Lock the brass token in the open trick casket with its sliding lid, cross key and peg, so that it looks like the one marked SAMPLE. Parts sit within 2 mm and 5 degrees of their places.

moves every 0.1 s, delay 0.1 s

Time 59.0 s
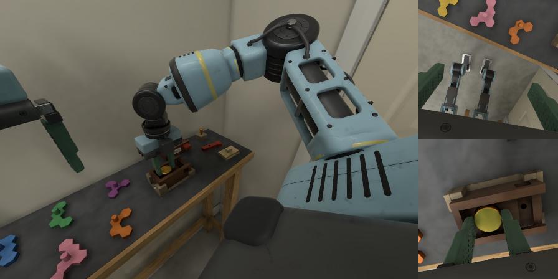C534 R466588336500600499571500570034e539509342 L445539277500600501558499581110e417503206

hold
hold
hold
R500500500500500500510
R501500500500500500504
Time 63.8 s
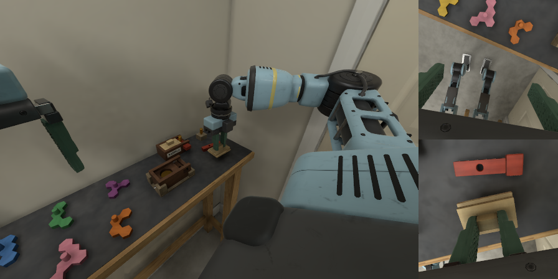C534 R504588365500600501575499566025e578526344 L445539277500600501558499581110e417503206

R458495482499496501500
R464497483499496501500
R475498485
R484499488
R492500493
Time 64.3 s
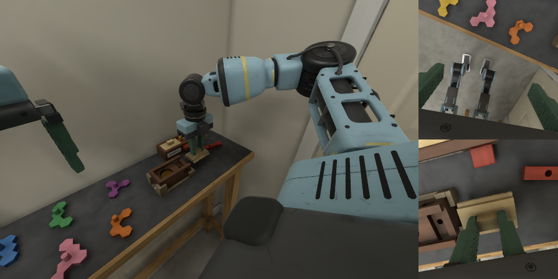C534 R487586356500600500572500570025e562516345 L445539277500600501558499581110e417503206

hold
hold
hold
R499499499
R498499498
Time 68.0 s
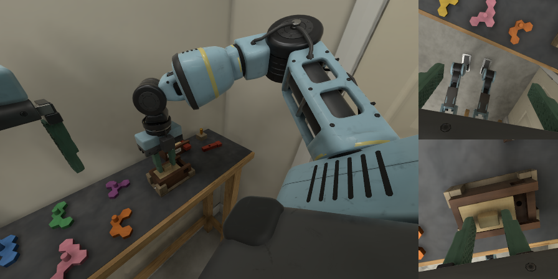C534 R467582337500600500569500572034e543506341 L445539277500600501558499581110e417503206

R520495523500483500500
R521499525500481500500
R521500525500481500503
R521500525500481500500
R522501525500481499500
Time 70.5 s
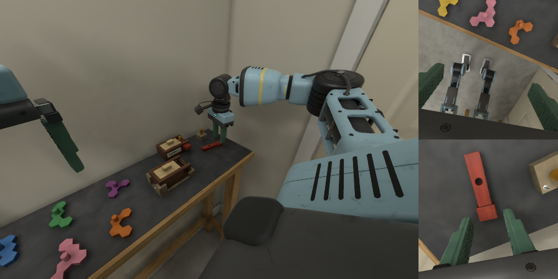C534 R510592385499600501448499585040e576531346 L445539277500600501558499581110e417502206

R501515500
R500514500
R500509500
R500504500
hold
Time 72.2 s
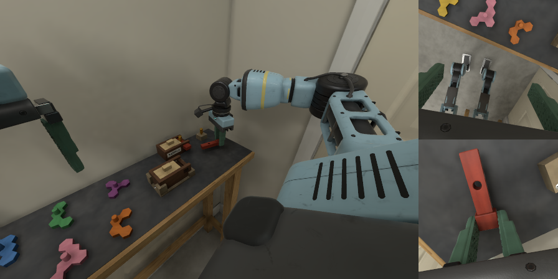C534 R510592378499600501461499592025e581533344 L445539277500600501558499581110e417502206

R500495462499519500500
R500497462499518499500
R500497462499518499500
R500497462499519500500
R500498462500519500500
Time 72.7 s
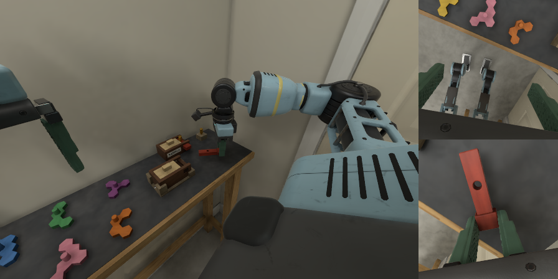C534 R510589357500600501495499600025e586537342 L445539277500600501558499581110e417502206

R499499462500518500500
R499500462499518500500
R499500462499518500500
R498500462499519500500e495496502
R498501462499519500500
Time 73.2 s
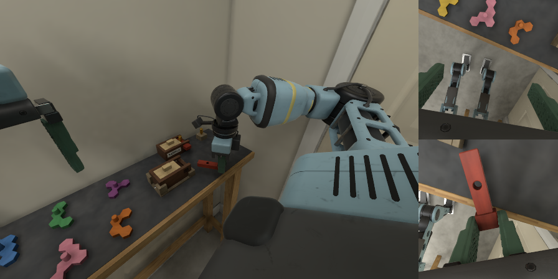C534 R510589336500600501530499595025e586536342 L445539277500600501558499581110e417502206

R497502462500518500500
R493503463500518501500
R488504468499519501500
R480504487499519500500
R473503507500517500500
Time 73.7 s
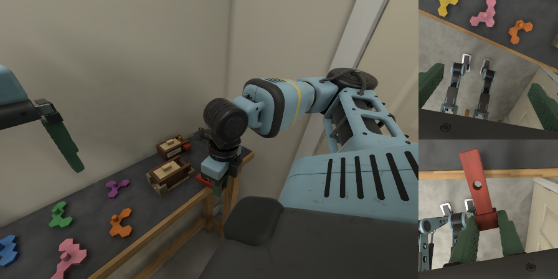C534 R506591317500600501561499579025e575525345 L445539277500600501558499581110e417503207

R476502515500511501500
R483501514
R492500509500501501500
hold
hold
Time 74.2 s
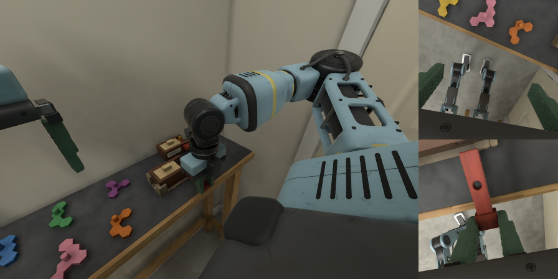C534 R496591323500600500572500570025e569521345 L445539277500600501558499581110e417503206

hold
R499500501
R497499502
R496499502
R496500503
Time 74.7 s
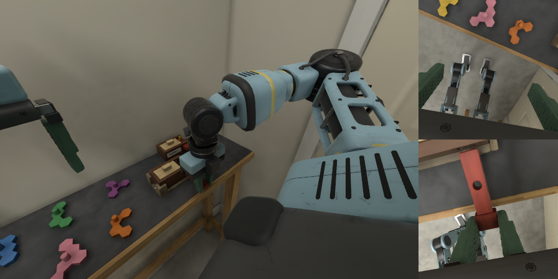C534 R495591323500600501572500570025e568520345 L445539277500600501558499581110e417503206

R496500504
R497500504
R497500503
hold
hold
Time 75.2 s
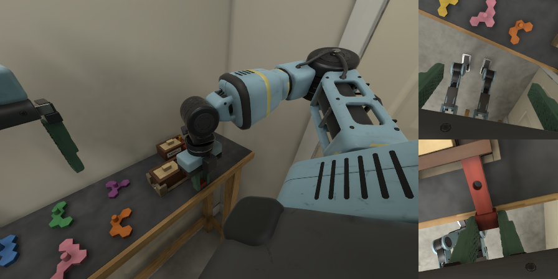C534 R494591325500600501572500570025e566519345 L445539277500600501558499581110e417503206

hold
R495500505
R490500510e492501502
R486500514
R484500517
R484500516
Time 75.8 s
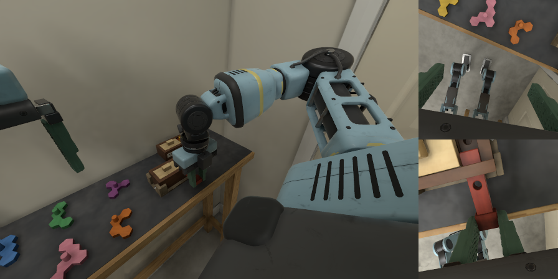C534 R489591330500600500572500570025e562519346 L445539277500600501558499581110e417503206

R486500513
R490500510
R493500507
R496500504
hold
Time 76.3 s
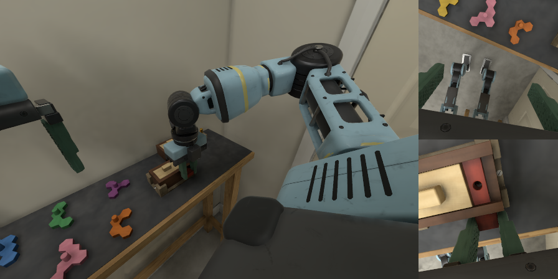C534 R483592336500600501572500570025e557518346 L445539277500600501558499581110e417503206

hold
R499500500500500500510
R499500500500500500509
R500500500
hold
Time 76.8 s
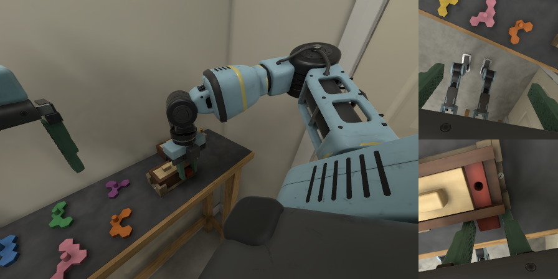C534 R483591336500600500572500570034e557517346 L445539277500600501558499581110e417503206

R501494500
R500483500
R501476509
R503476525
R505481539
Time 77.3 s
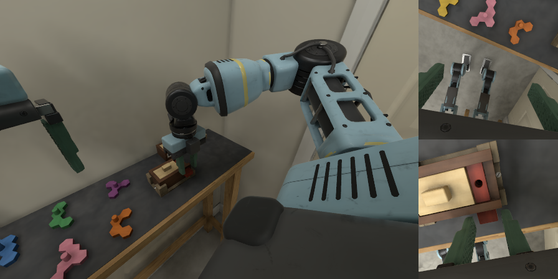C534 R484584339500600500572500570034e560516345 L445539277500600501558499581110e417503207

R505487548
R506490551500500500497
R506492552
R506493552e495506503
R506494552
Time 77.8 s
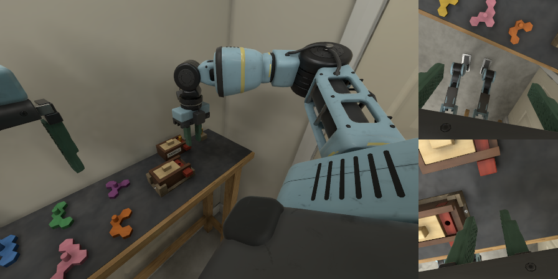C534 R487577366500600500572500570031e561518346 L445539277500600501558499581110e417503206

R506495553
R505496553
R504502548
R504510541
R503516528
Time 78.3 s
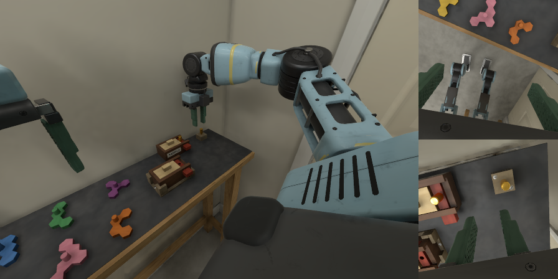C534 R490576393500600500572500570031e550520347 L445539277500600501558499581110e417502206

R501519513
R499515503501500501500
hold
R500502500500500500500
hold
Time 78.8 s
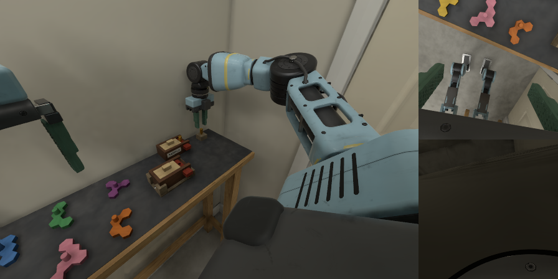C534 R490583398500600500572500570031e549523348 L445539277500600501558499581110e417502206

R499500500
hold
R500504500
R502511501
R502514501
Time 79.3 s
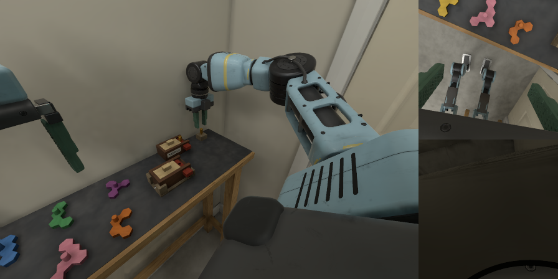C534 R490584399500600500572500570031e549524349 L445539277500600501558499581110e417503207

R501513501
R500508500
R500504500
hold
hold
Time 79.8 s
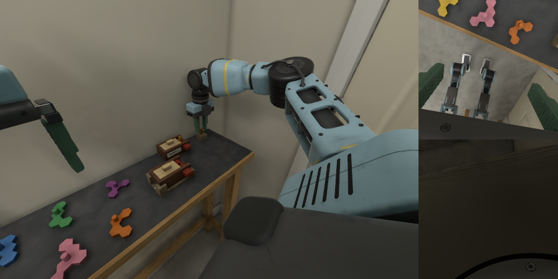C534 R491589399500600500572500570031e549525349 L445539277500600501558499581110e417503206

R500500500500500500469
hold
hold
hold
hold
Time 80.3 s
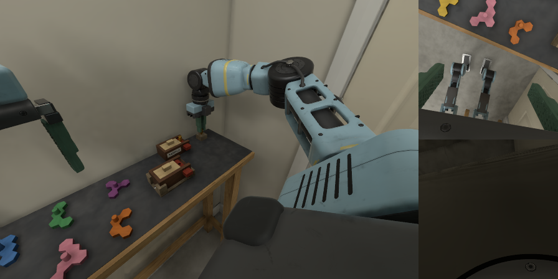C534 R491589399500600500572500570013e549525349 L445539277500600501558499581110e417503206

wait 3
R500489500
R500479498
R497474488
R494475477
R490480466
